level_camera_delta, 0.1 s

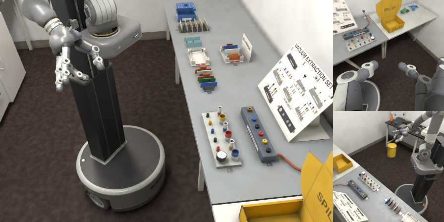R -280 580 874, 62 67 -41, -51 -5 -86, 55, tips 0 -40 176, 30 125 157, 0 38 178, -30 125 157. Base. Camera 1006, -2 67 75, 100 3 0

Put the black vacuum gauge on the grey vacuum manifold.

R527505495500493506501t500500500i500499500m500500500r500499500
